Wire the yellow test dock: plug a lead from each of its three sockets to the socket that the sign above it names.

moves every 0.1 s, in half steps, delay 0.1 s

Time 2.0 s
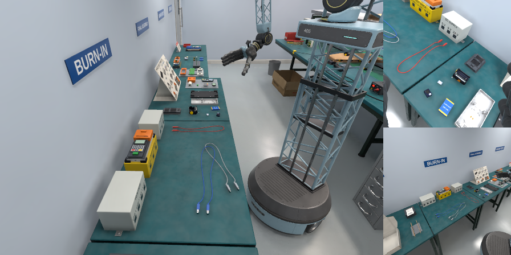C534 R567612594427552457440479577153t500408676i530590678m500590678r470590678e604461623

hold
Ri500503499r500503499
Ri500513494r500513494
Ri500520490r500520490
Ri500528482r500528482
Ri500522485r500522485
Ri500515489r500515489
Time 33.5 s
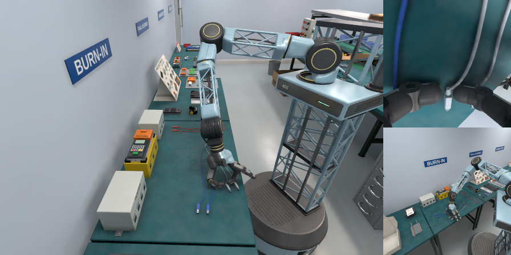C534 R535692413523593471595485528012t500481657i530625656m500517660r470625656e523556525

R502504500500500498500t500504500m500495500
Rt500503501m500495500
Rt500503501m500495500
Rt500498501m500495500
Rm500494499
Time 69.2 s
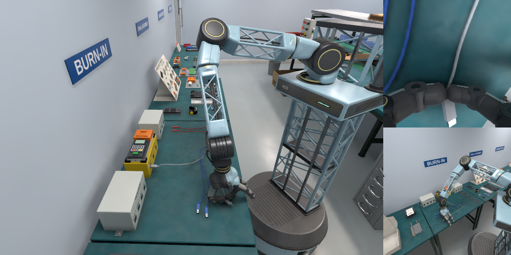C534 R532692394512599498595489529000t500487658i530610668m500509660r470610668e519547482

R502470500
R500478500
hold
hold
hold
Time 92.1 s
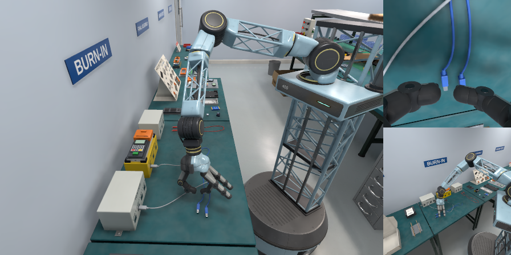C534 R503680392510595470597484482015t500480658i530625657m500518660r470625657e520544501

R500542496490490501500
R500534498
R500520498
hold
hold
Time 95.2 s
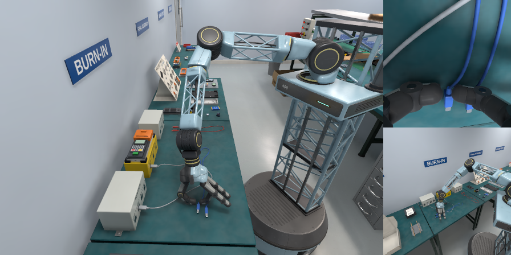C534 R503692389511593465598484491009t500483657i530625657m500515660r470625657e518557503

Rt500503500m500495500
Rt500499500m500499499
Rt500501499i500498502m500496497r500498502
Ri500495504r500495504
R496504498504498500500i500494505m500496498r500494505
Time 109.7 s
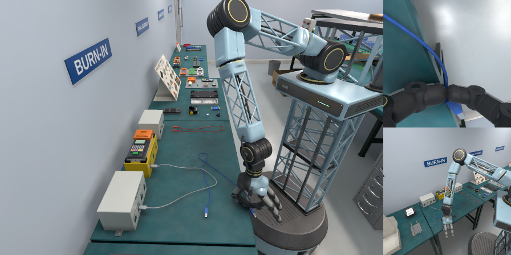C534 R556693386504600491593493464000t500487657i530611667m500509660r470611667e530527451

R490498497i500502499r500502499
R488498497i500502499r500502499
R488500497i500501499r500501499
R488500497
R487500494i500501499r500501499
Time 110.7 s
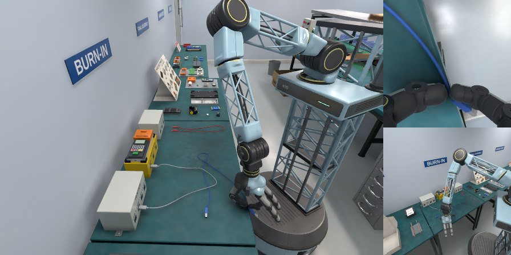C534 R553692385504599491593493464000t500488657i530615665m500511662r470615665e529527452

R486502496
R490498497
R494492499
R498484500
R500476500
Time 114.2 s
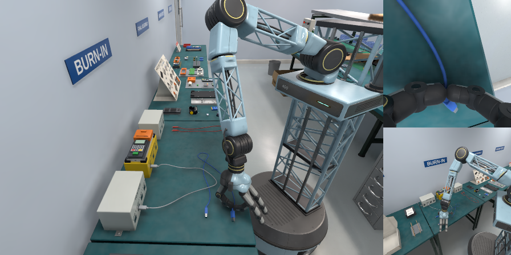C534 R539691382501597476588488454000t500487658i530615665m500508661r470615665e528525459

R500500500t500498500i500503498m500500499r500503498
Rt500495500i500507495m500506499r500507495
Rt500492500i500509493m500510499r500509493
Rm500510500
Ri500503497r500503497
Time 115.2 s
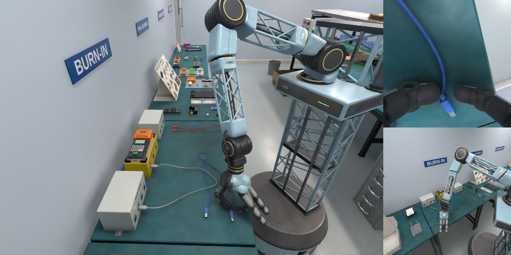C534 R539691382501597476588488454017t500479657i530622659m500519660r470622659e528525459

R498466500500490500500t500501500i500504497m500499500r500504496
R498470502498478500500i500503498
R498476502498470498500i500501499
R498476502498468498500
R498478500498466498500
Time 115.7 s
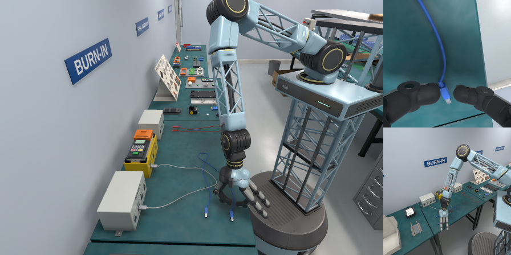C534 R538684382504597475593488466015t500480657i530625657m500518660r470622659e529520462

R498480500496466498500
R498480500496466498500
R496478502496468498500
R498476500498470498500
R498478500498474498500
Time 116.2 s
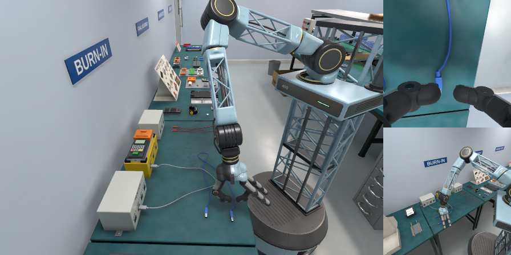C534 R538679382513596476599486495015t500480657i530625657m500518660r470622659e524527478

R498484500498482498500
hold
R500500500
hold
hold
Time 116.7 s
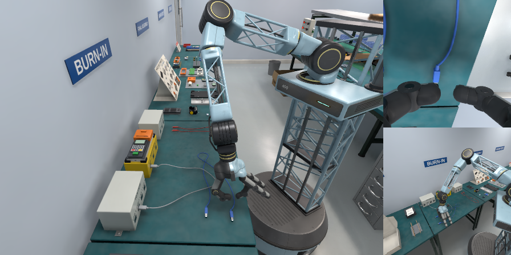C534 R537675382517596477598484508015t500480657i530625657m500518660r470622659e522531484

hold
R496526500495506506500e502496484
R492548497491512511500e504492462
R493552495488512513500e508484449
R492540497488510513500e513476443
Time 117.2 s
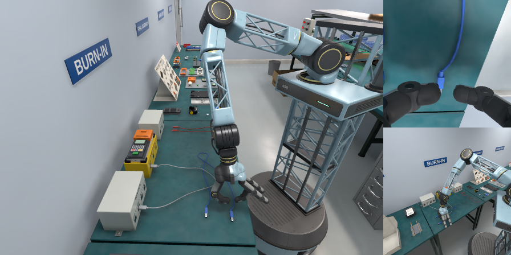C534 R536682382512595472599489503015t500480657i530625657m500518660r470622659e523531481

R494532499489510511500e515476441
R498530500e509492457
R500530500e499514478
R498522502e494520495
R498510500e496512502
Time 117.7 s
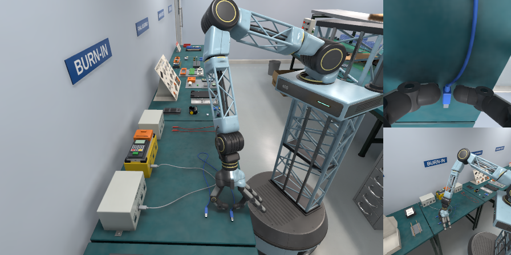C534 R535690381505594466600495499015t500480657i530625657m500518660r470622659e524529470

Re498504504
Re500500500
hold
hold
hold
hold
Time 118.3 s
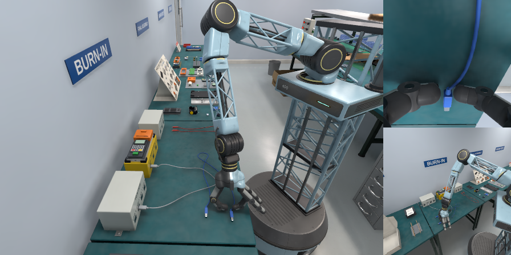C534 R535691381505594466600495499015t500480657i530625657m500518660r470622659e524530470

R500502498
R500504496
R500506496
R500506496
R500504496
R500504496
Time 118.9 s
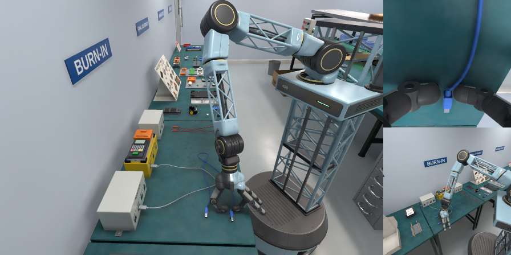C534 R535692380505594466600495499015t500480657i530625657m500518660r470622659e524531469

R500504496
R500500500t500500501
hold
hold
Rt500500501
hold
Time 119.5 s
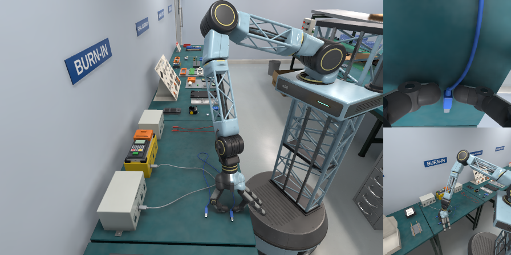C534 R535692380504594466600495499015t500480658i530625657m500518660r470622659e524531468

hold
R502502500498502500500
R502504498t500501501m500498500r500503497
R502504500498500500500t500505500m500495500
hold
Rm500495500r500503497
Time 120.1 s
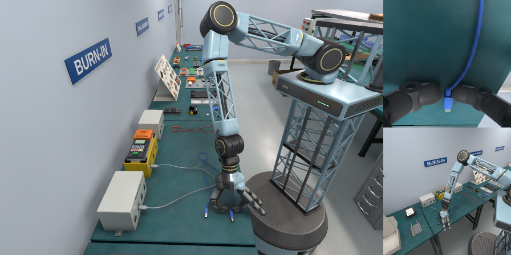C534 R535692380504594465600495498010t500482658i530625657m500515660r470621660e523532470

Rt500504500m500495500
R502504498m500495500
Rt500499500m500499499
Rt500501499i500496503m500496498r500502498
R502504498i500494505r500499500
R502496500i500493506r500498501
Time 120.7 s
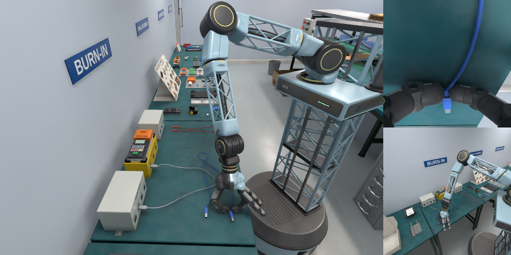C534 R535692380504594465600495498005t500484657i530623658m500512660r470620661e523532470

R502488500i500493506m500496498r500499501
R500476500i500492506r500501499
R500470500
R500478500
Ri500497502r500498501
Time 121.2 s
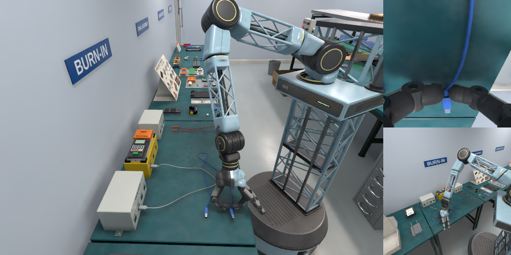C534 R535688380504594465600495498005t500484658i530613666m500512660r470616664e525528469

Rr500496503
hold
R504498498r500496503
R519492496504498500500
R535486494508494499500
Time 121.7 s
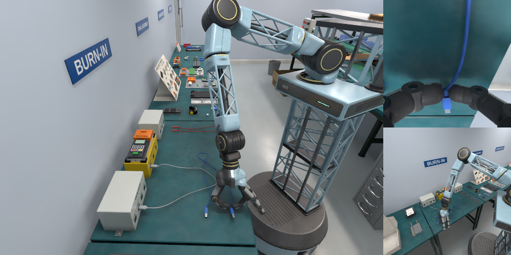C534 R536687380504594465600495498005t500484658i530611668m500512660r470612667e525527469

R547486491516488500500
R555492490524482499500
R560496489528480499500
R560500489528480499500
R553510490522484501500
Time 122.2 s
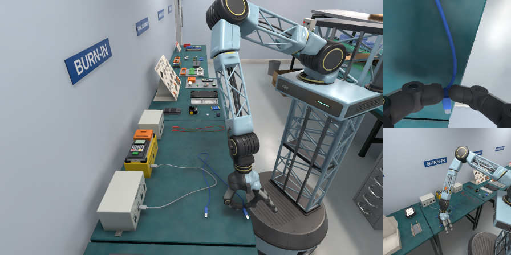C534 R549685378508598483599494510005t500484658i530611668m500512660r470611668e529523458

R545522491518488502500
R527530497510494501500e502526462
R512530499
R502518502
R500506500
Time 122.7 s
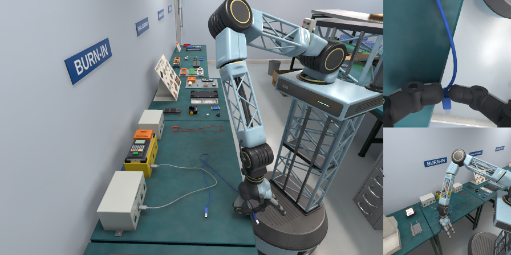C534 R556691377508599494598493517005t500484658i530611668m500512660r470611668e531527447

hold
hold
hold
R500502500
R500504500
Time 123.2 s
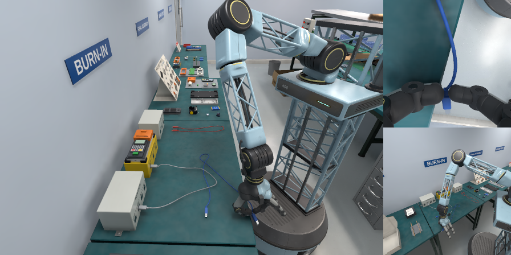C534 R556691377508599493598493517005t500484658i530611668m500512660r470611668e531528446

R500506500
R500504500
R500504500
R500504500
R500506502
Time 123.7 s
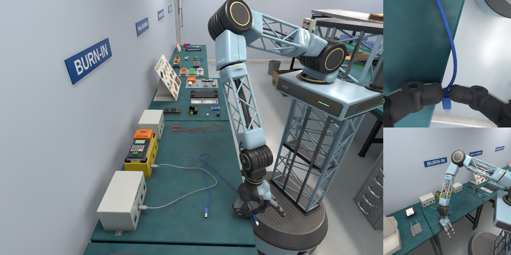C534 R556692377508599493598493517005t500484658i530611668m500512660r470611668e531529446

R500506500
R500500500
hold
hold
hold
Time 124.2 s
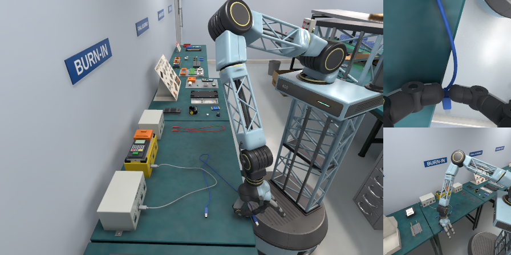C534 R556693377508599493598493517005t500484657i530611668m500512660r470611668e531529445

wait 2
R496500502502498500500
R490498501i500501499
R488498501r500501499
R490500501i500502499
R490500501494500499500i500502499m500496498r500502498
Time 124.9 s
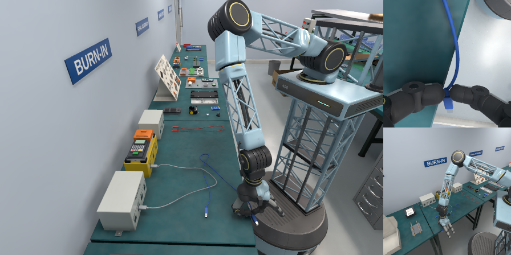C534 R555692377508600494598493518006t500485657i530611667m500513661r470611667e530529446

R488500501488500499500i500502499
R488498503488502499500i500501499r500502498
R492500501i500501499r500502499
Ri500501499r500502499
Ri500502499
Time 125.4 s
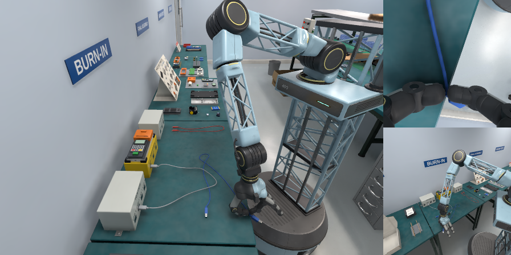C534 R553692377509599488598493517002t500485657i530613666m500510659r470614665e529529450

hold
Rm500499500
Ri500501499
R500498500t500501500m500498499
R500494500r500498501
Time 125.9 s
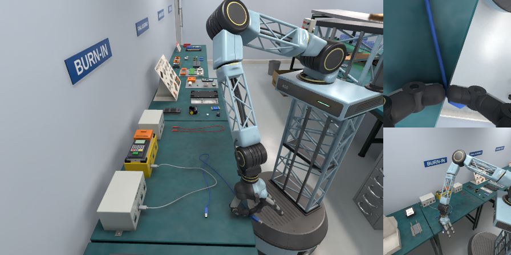C534 R553692377509599488598493517001t500485657i530615665m500509659r470615665e529529450

R500488500i500498501r500497502
R500484500t500501500i500496503r500497502
R496480502500502500500i500495503m500499500
R484476502498510498500r500498501
R471474503496518498500
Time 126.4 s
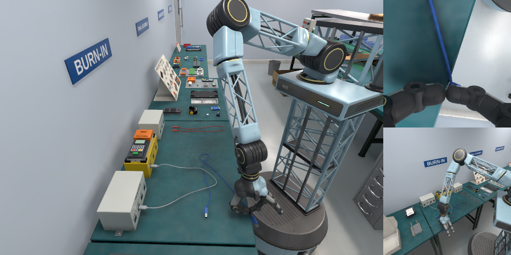C534 R553689377509599488598493516000t500486657i530612667m500508659r470612667e530527451

R459482505494526497500t500501500m500499500r500499501
R453492507494532497500
R449500506492534497500
R449500506492532497500m500498500
R453500507494526497500e491506529
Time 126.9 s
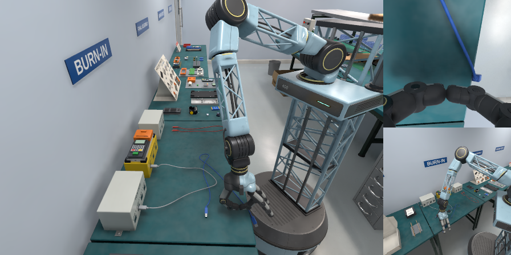C534 R542686378507598481599491491000t500487657i530611667m500508659r470611668e529524458

R461500504496520500500t500501500
R479500504498510500500m500498499
R494500501t500502500
hold
hold
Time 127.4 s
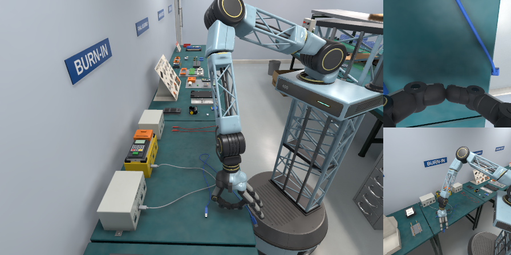C534 R535686379506597478597489480000t500487658i530611667m500507659r470611668e527524462

R504482498502494500500
R508464499502486500500t500499500i500505497m500502500r500505497
R514464500504476500500t500495500i500510493m500507500r500511492
R518476500506468501500t500493500i500513490m500510500r500512490
R523486497508462503500m500508501r500507494
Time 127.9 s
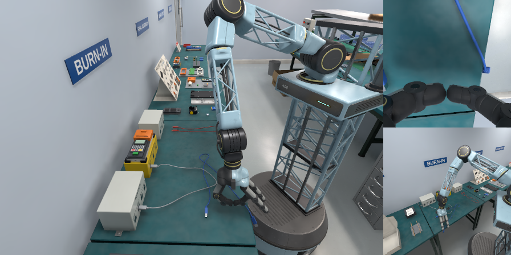C534 R538680379508598480599490492003t500485658i530617663m500511659r470618663e527523465

R525492497508460503500r500505496
R529496497508460503500r500503497
R527500497508462503500m500501500r500505496e497514488
R529500497507462505500e500512482
R529500497507462505500e503506476
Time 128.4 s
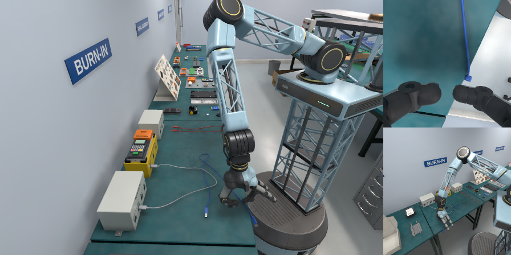C534 R544679379510599490596493525014t500480658i530624657m500517660r470623658e527525464

R529498497507460505500e505502472
R529498497506462505500
R532500498504470504500
R532498498504478504500
R522500499
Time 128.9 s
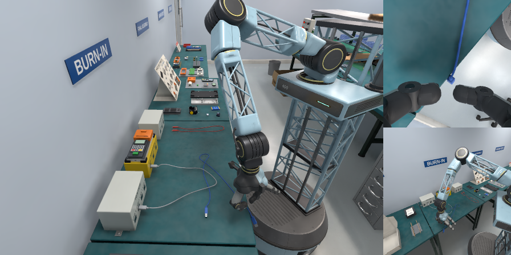C534 R551679378508600497584495554014t500480658i530624657m500518660r470625657e528525458

R510500499
hold
hold
R497518512498508498500
R495538522496516496500
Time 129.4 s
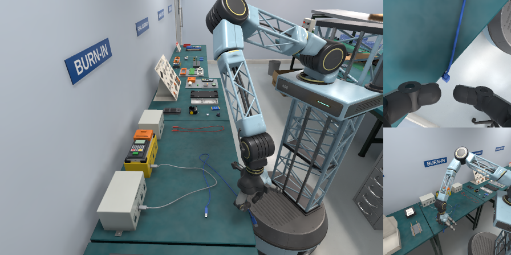C534 R554679378507600498583495556014t500480658i530624657m500518660r470625657e529525455

R493548527495522493500
R495544522495520493500e484532520
R499536512496512496500e486530515
R499530506e492522501
R498516502500502500500e496510498
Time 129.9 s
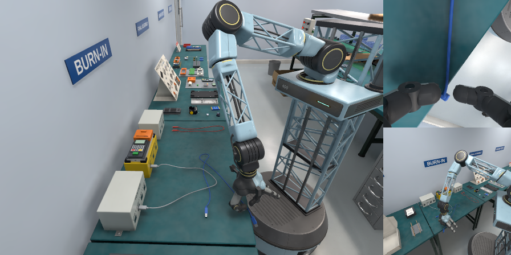C534 R553689383511599494590493544014t500480658i530624657m500518660r470625657e526531459

R500506502
hold
hold
hold
R500502500
R500504500
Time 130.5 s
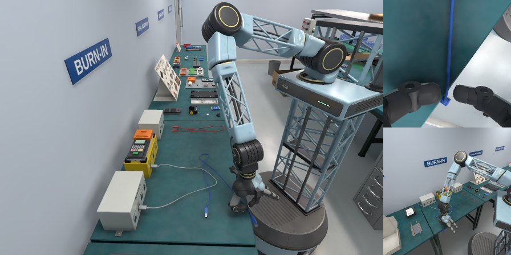C534 R552691383511599494590493543014t500480658i530624657m500518660r470625657e525533459

R500506500
R500504500
R500504500
R500504500
R500506500
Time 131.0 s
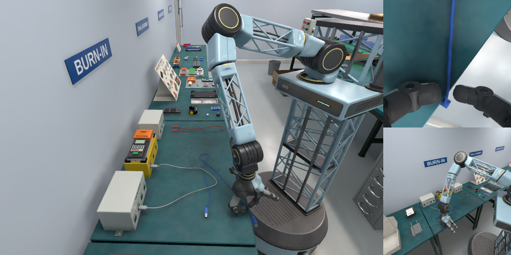C534 R552692383511599494590493543014t500480658i530624657m500518660r470625657e525534458

R500506500
R500500500
hold
Rt500499501
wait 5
R500500498t500501501m500498500
R500500498498500500500t500505500m500495500
hold
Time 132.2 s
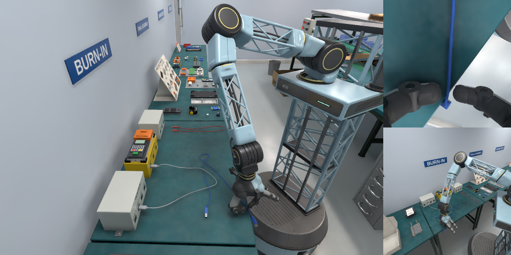C534 R552692383511599494590493543013t500481658i530624657m500517660r470625657e525534458

Rm500495500
Rt500504500m500495500
Rm500495500
Rt500504500m500495500
Rt500504500m500495500
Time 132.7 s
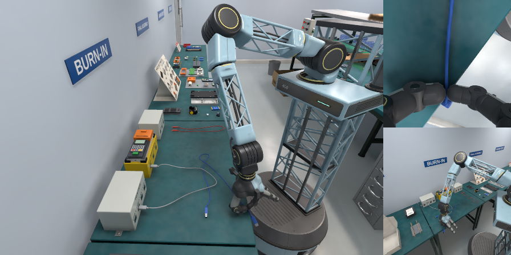C534 R552692383511599493590493543000t500486658i530624657m500509660r470625657e525534458

Rt500504500m500495500
Rt500505499m500494499
Rt500502498i500499501m500496497r500499501
R502496500t500504497i500494505m500494496r500494505
R502488500i500493506m500493496r500493506
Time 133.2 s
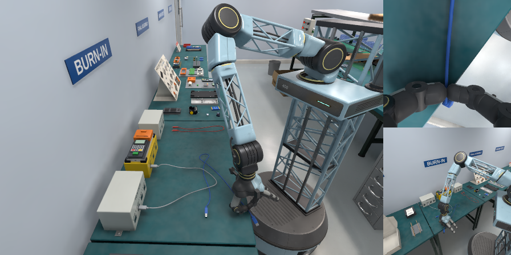C534 R552692383511599493590493543000t500487659i530624658m500508662r470624657e525534458

R500476500i500492506r500493506
R500470500i500492506r500492506
R498466500t500503498i500492506m500494497
R492464501r500496503
R482464502r500496502
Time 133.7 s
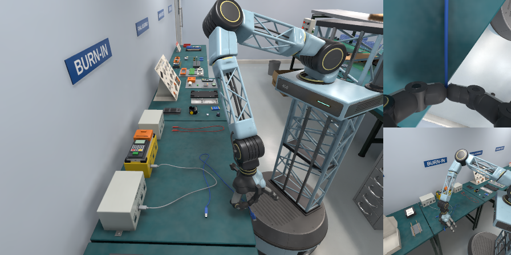C534 R552686383511599493590493543000t500487659i530612667m500508661r470613666e526529460

R478470501
R484482500
hold
hold
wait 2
R492486499498506500500
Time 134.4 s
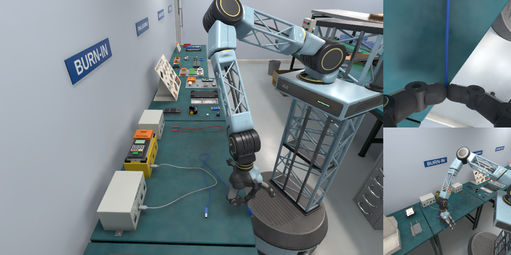C534 R549680383511599493590493543000t500487659i530610668m500508661r470610668e526526464

R486476498496514498500
R484474496491524495500e498490538
R489484495489530493500e496494538
R489490495487534492500e498492532
R489492493485534494500e501488522
